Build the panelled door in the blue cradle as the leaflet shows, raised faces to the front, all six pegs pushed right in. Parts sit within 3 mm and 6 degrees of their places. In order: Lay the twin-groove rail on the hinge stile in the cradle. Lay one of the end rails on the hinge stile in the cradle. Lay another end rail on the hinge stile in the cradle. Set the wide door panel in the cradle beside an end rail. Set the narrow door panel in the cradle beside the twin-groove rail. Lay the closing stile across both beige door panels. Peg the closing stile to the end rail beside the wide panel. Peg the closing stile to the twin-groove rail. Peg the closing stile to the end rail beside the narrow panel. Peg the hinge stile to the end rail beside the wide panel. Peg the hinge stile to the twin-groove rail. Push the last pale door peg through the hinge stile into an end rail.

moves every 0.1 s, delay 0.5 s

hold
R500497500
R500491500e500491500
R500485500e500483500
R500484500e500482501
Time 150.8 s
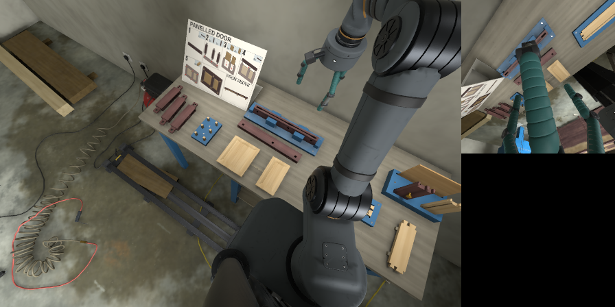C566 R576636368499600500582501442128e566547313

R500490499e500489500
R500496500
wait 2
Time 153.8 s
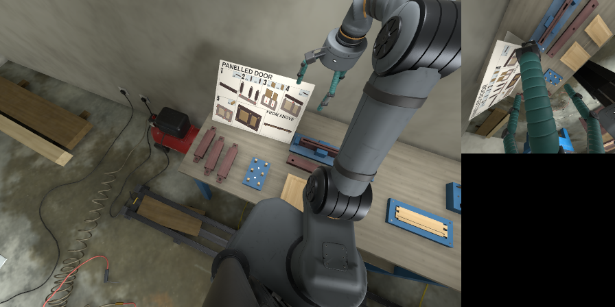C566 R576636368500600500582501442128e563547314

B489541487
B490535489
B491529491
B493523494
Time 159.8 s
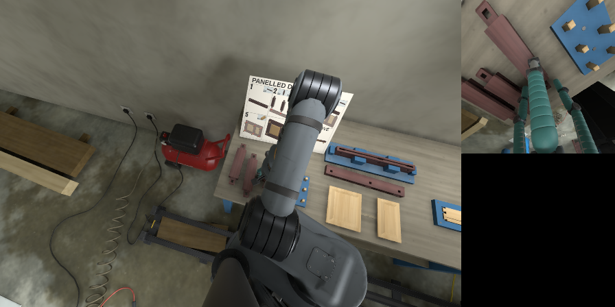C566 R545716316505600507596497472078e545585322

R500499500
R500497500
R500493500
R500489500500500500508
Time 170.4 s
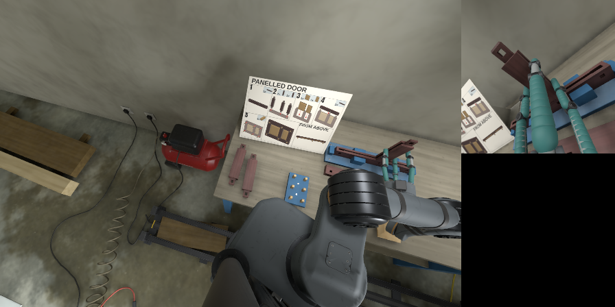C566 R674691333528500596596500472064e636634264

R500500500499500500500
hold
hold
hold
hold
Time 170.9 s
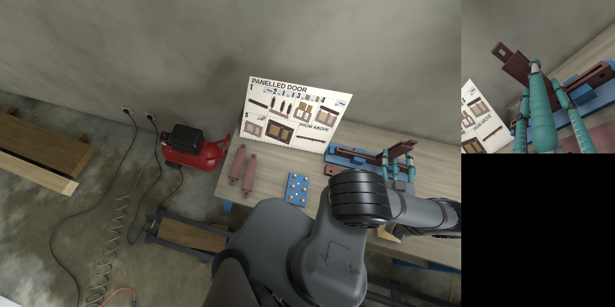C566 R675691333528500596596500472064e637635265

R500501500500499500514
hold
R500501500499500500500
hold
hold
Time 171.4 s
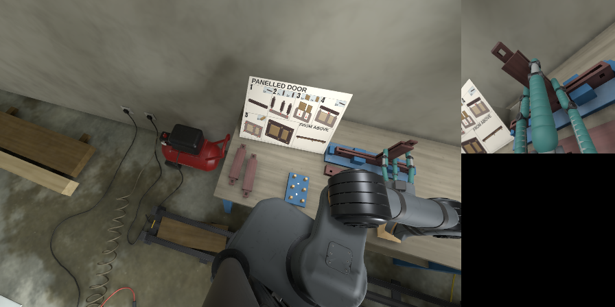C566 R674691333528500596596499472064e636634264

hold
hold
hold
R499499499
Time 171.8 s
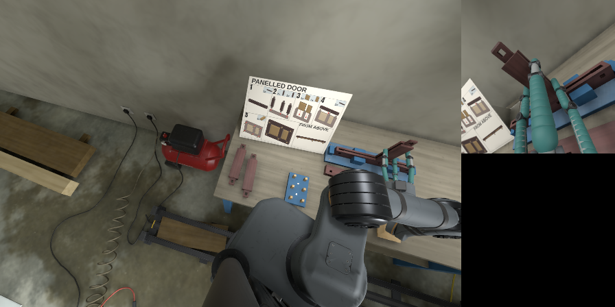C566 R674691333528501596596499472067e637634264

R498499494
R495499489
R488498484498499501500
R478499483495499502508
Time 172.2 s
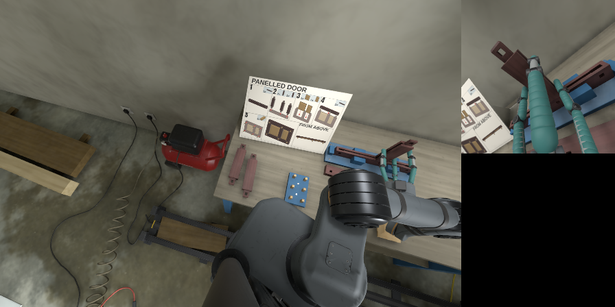C566 R674691333528501596596499472078e637634264

R465500488490498504500
R453501495486498505500
R444502502482497506500
R438504507479496508500
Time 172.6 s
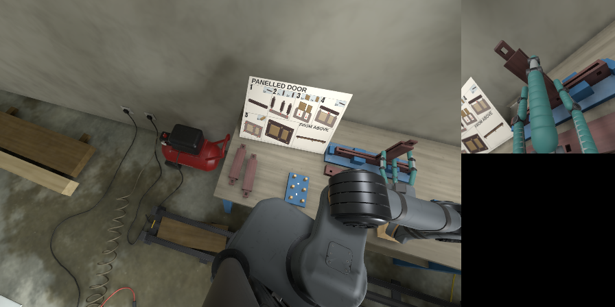C566 R672691329528503596596499472078e636632260

R436505509478496508500
R437506509478496508500
R438508508479496507500
R440508508479497507500
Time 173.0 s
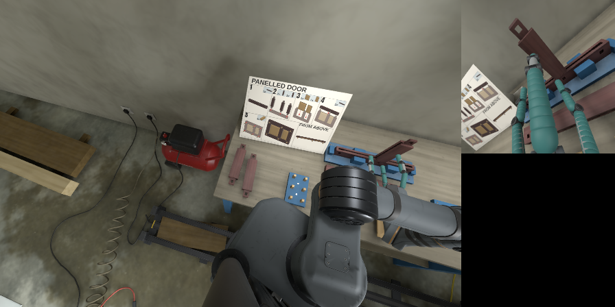C566 R653691326526523594596501473086e631616257

R441509507479498507500e458463546
R440509507479498506500
R437510506478498506500
R435511504478498506500e437473554
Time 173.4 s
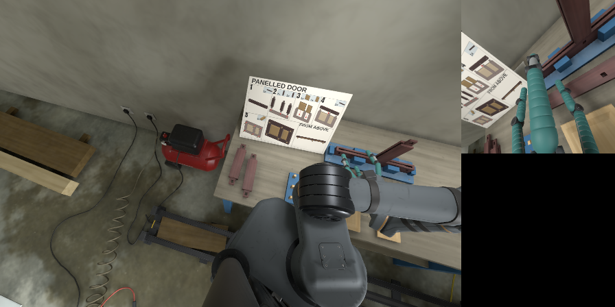C566 R626694329518554582597504476086e620596268

R436510503478498505500e424476548
R435509501479499504500e424480543
R436508498481499503500e431486539
R439508496482499503500e437490532
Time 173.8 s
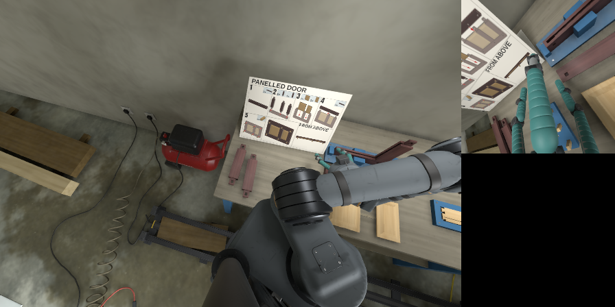C566 R600698332510578562597506477086e602582289

R442507494484499503500
R442506492485500502500
R440505488486500501500
R440504485487499501500
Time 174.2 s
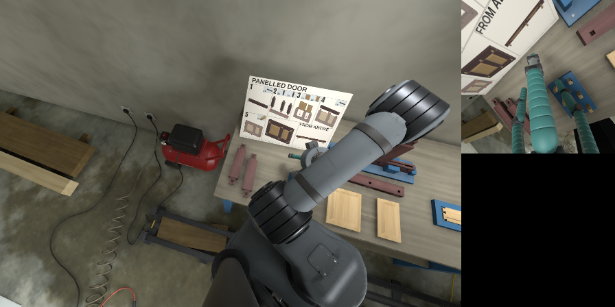C566 R572701332503593537597506477086e571574307

R445503484489499501500
R453503485491499500500
R468502489494499500500
R481501493
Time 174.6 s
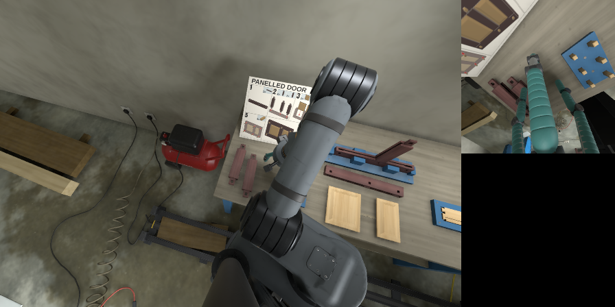C566 R546704329500599515597504476086e545572316

R493501497499500501500
hold
hold
hold
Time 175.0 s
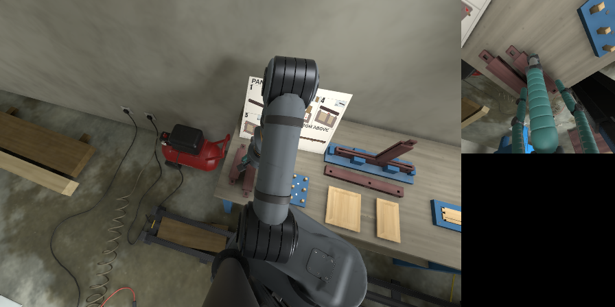C566 R526705323500600501597500477086e525573317

hold
R502503500500500500490
R504508499e504508507
R506515498500500499500
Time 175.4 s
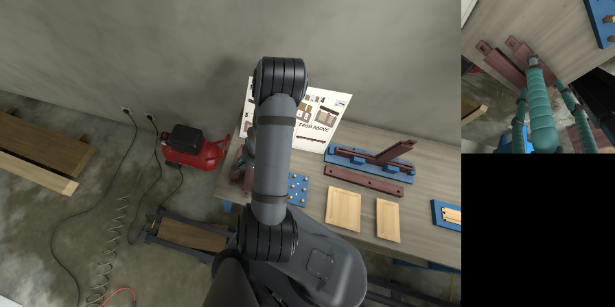C566 R524705322499600500597501477086e523573318

R507521499
R506522499e506523514
R504520499
R502518500
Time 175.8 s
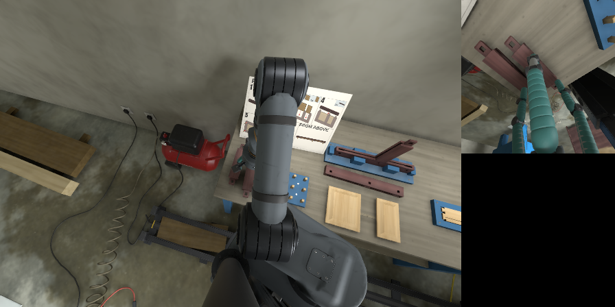C566 R524707322499600500597501477079e525575320

R500514500
R500509499
R500505500500500500474
hold
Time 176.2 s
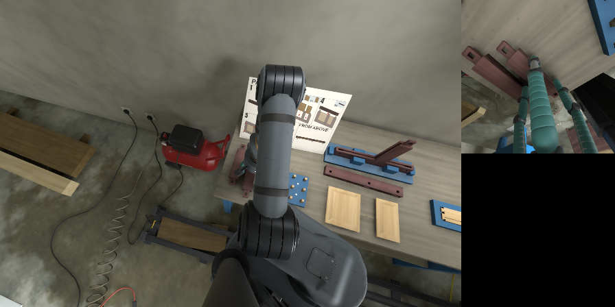C566 R527717321500600500597500477076e527584325

hold
hold
hold
hold
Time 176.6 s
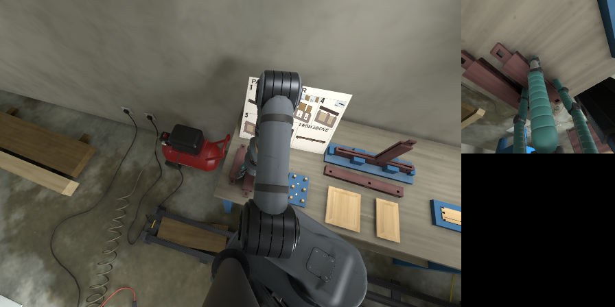C566 R527721321500600500597500477075e527589326

hold
R500495500
R501489500
R505482503502500500500
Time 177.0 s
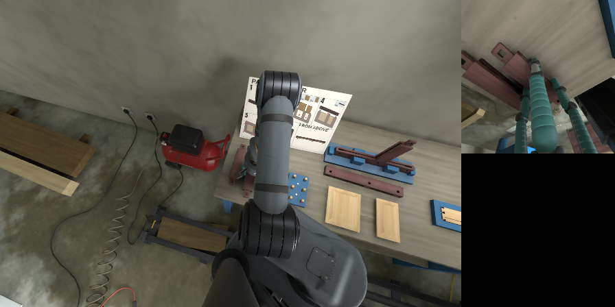C566 R527721321500600500597500477064e527589326

R513476507505500501500
R528474516510500503500
R541475523515500504500
R549476527520500504500e563485476
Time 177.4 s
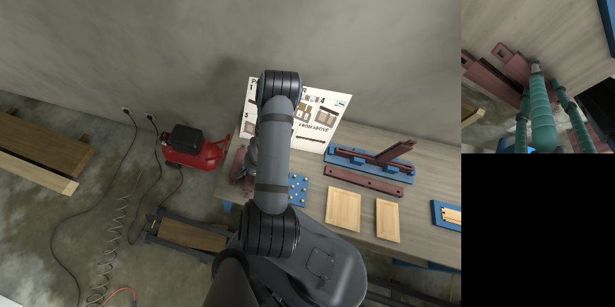C566 R527719321500600500597500477064e527587326

R552477527523500504500
R553476524525500502500
R555474523527501501500
R556474521530502499500
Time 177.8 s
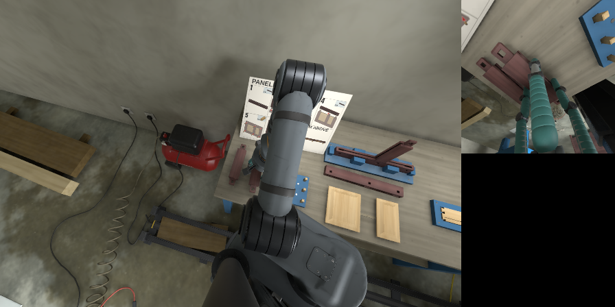C566 R538708328497599515597506478064e542577321

R557473518531502498500e559523449
R558472515533503495500e551532446
R558472510533504493500
R560476507532505492500
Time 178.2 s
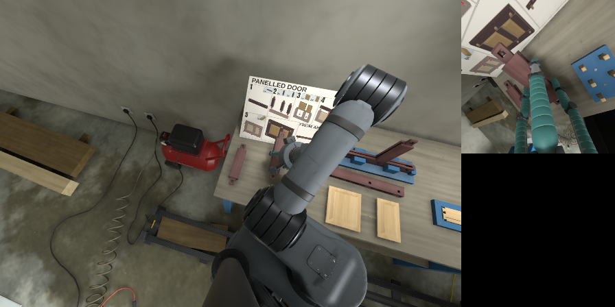C566 R562697338495587549597516482064e571574307

R562480505530506491500
R565486502528508489500
R567491500524510487500
R562498500518511488500
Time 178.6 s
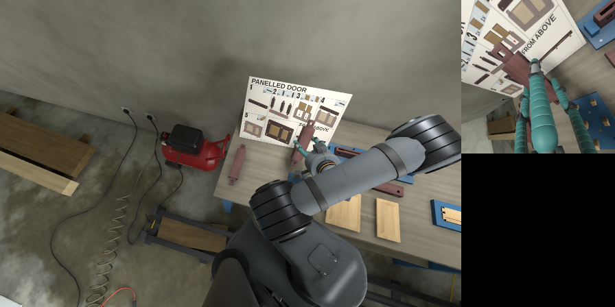C566 R587685345502555583598517486064e595587286

R554504501512510490500
R539506501507508493500
R524505501503506496500e499515504
R511503501
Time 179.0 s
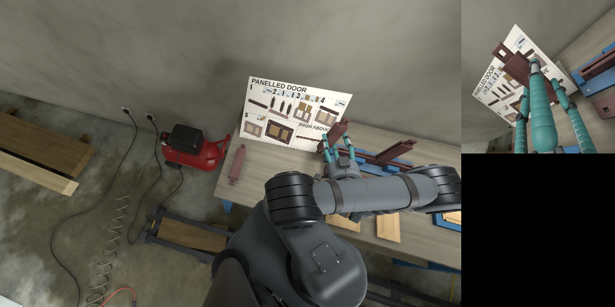C566 R614678346517516597598508482064e608609274

hold
R500500501
hold
hold
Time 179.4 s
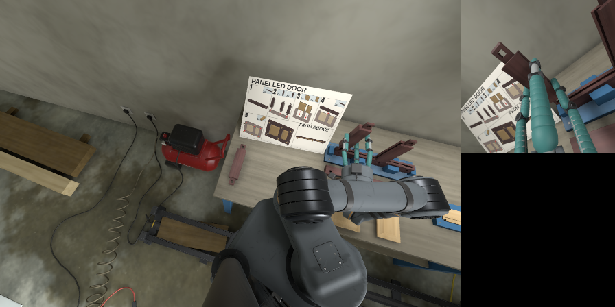C566 R632679346528501596596500472064e611620275

hold
hold
R500500500501500499500
R500501500
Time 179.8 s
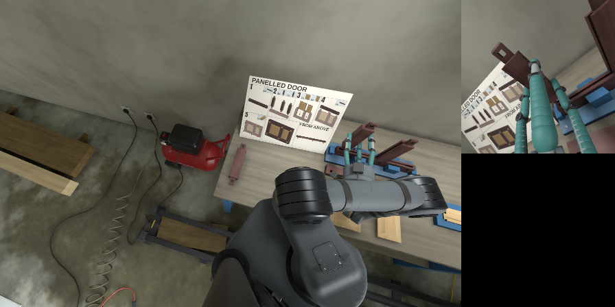C566 R633679346529501596596500471064e611620275

R500502501
R500503501
R500504501
R500505500
R500505500
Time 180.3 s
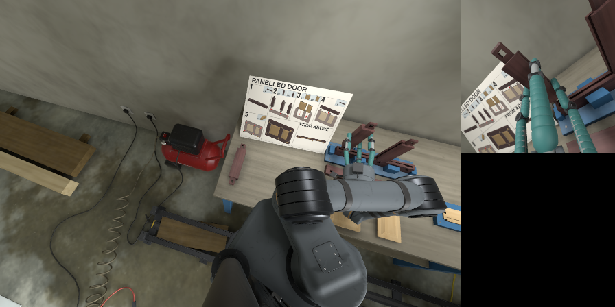C566 R633679346529500596596499471064e611621275

R500505500
R500505500
R500505500
R500505500
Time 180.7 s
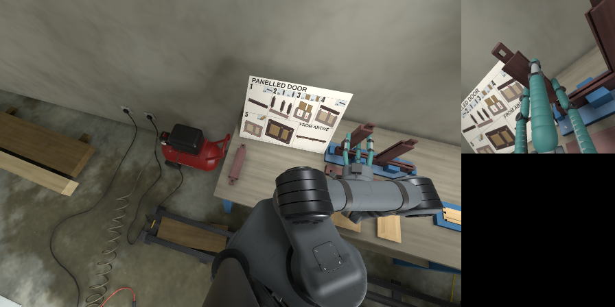C566 R633681346529500596596499471064e611623276

R500505500
R500505500
R500505500
R500505500
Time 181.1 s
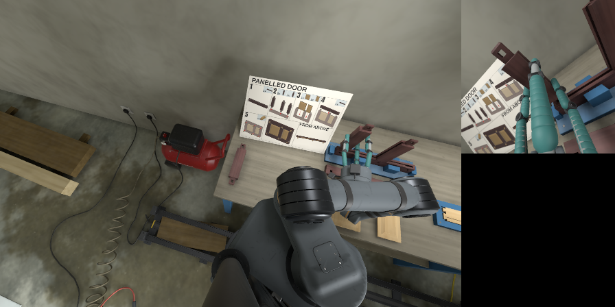C566 R633683346529500596596499471064e611625276

R500505500
R500505500
R500505500
R500506500
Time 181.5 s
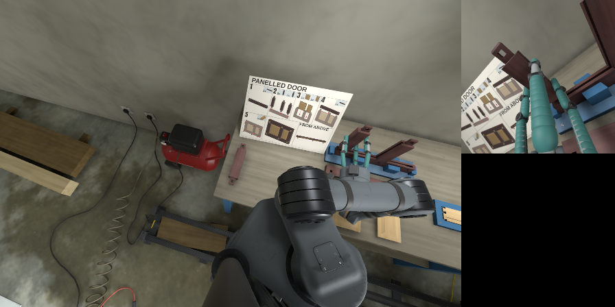C566 R633686346529500596596499471064e611627276

R500506500
R500505500
R500504500
R500504500
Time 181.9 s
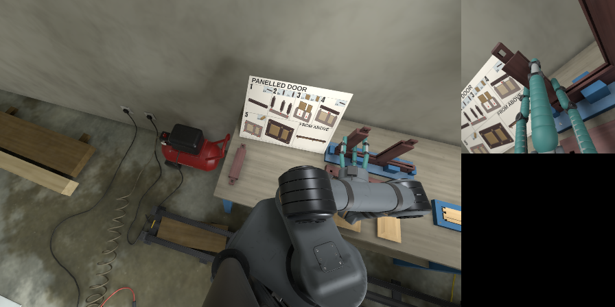C566 R633688346529500596596499471064e611630276

hold
R500500501500500500500
hold
hold
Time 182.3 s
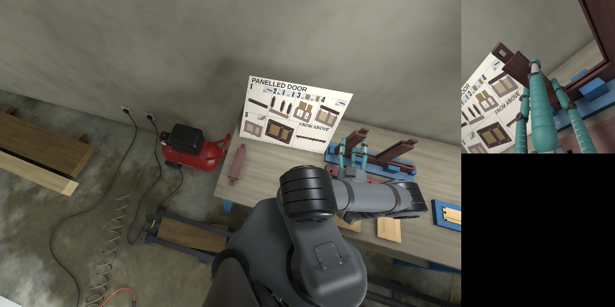C566 R633690346529500596596499471064e611632276

hold
hold
hold
R500501500500500500514
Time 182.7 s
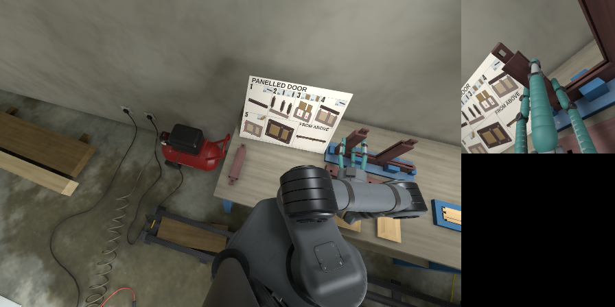C566 R633690346529500596596499471064e611632276

hold
hold
hold
hold
hold
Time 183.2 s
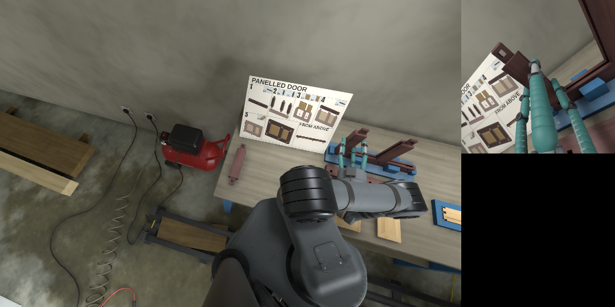C566 R633690346529500596596499471064e611632276

hold
R499499496
R497499490
R491500483496500502500
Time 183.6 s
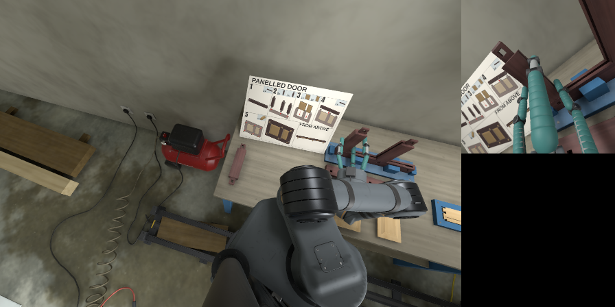C566 R633690346529500596596499471078e611632276

R483501479492499505508
R472503483486499509500
R463508489479499512500
R455510496474498515500
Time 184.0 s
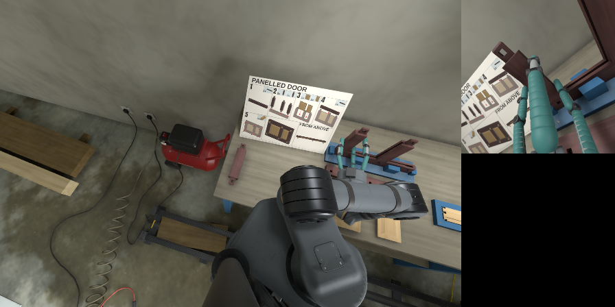C566 R632690344529500596596499471078e611632274

R451512500473497516500
R445512503472497516500
R440512505471498516500
R435511507471498514500e447448565
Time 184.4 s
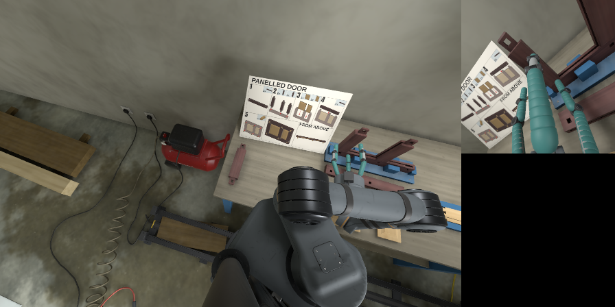C566 R621692337528523593595505470086e610617268

R433510508473498512500
R432508508476498509500e427465555
R434507507478498506500e423473544
R434506504480497504500
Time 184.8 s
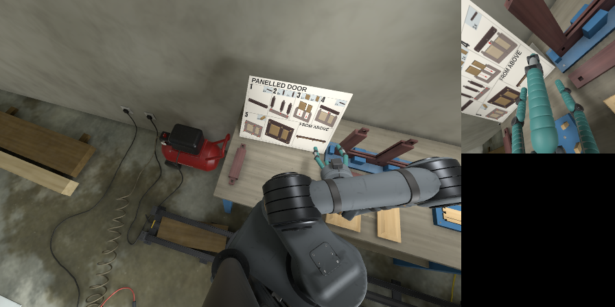C566 R598697338516563576593515468086e600593285

R435505502482497502500
R438505500484497501500
R442504498486497500500
R441503494486497499500
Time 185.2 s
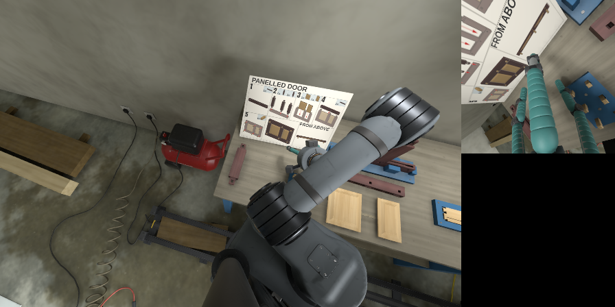C566 R570701341503587549592517465086e571578308

R440503493486496499500
R448503492488496500500
R460503492491497500500
R468503493492498500500
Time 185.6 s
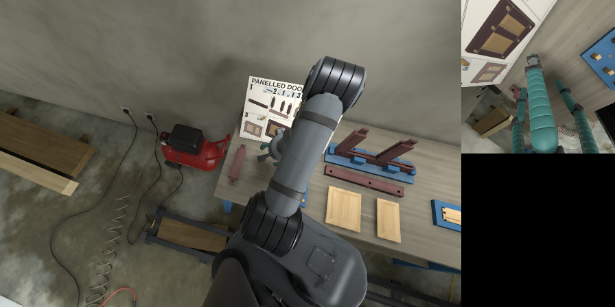C566 R543703341499597526593510465086e542573318

R472503494493498500500e477501517
R479503495495499500500e483500516
R488502496497499500500e492500511
R496501497e498500507
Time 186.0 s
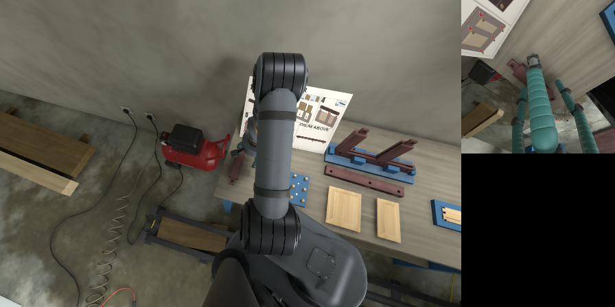C566 R520704338500600508595503468086e520573320

Re501501504
hold
hold
hold
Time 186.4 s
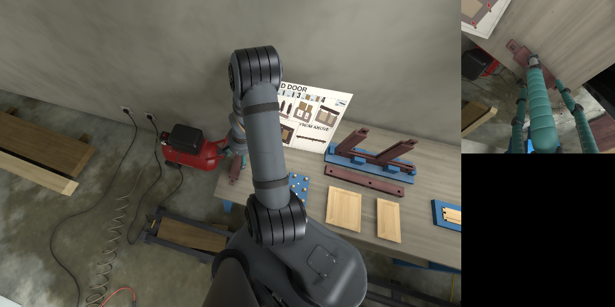C566 R510704336501600500595500470086e512573325

R500501499
R502506499
R504512498
R506520498
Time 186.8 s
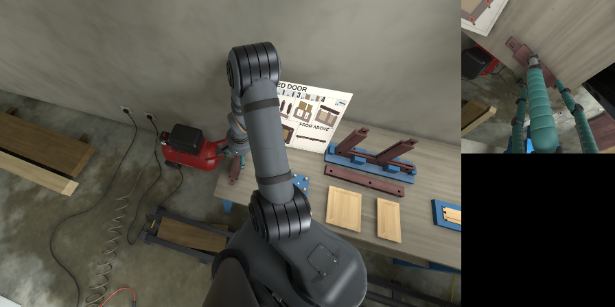C566 R510704336500600500595500470086e512573326

R507526497
R504526498
R501522500
R499514500
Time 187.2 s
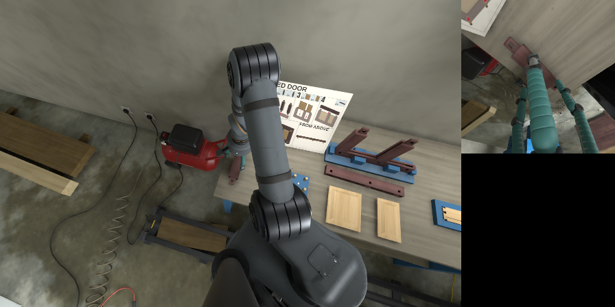C566 R511707336500600500596500470086e512575328

R499508500
hold
hold
R500500500500500500464
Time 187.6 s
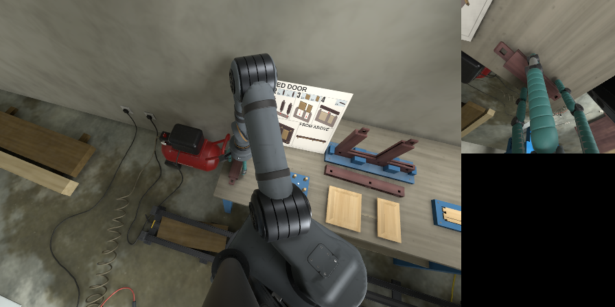C566 R513718335500600500596500470086e513585332

hold
hold
hold
hold
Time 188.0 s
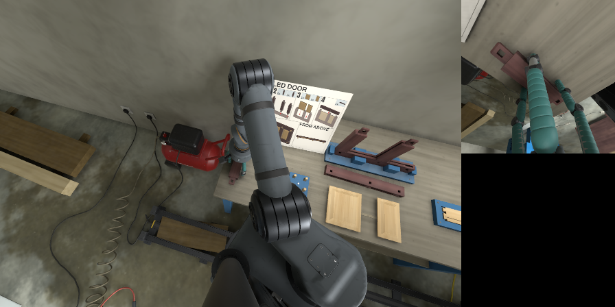C566 R512720335500600500596500470086e512587333

hold
hold
hold
R500499500
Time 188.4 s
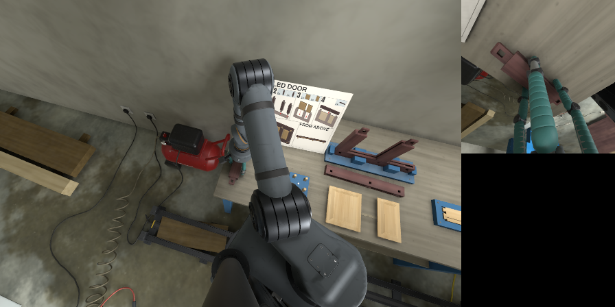C566 R512720335500600500596500470066e512587333

R500492500
R500484500
R500479499
R500479499
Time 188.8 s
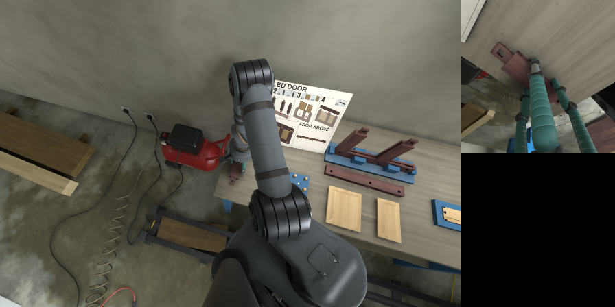C566 R512720335500600500596500470064e512587333

R500487500
hold
hold
hold
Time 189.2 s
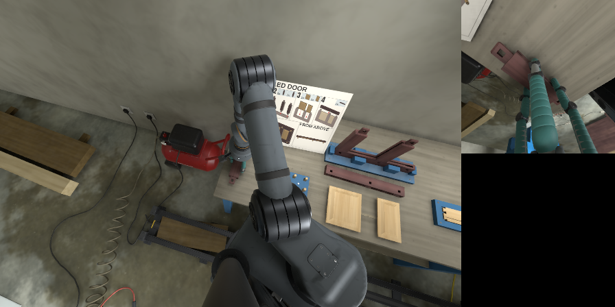C566 R512714335500600500595500470064e513582331

R500499500
hold
hold
hold
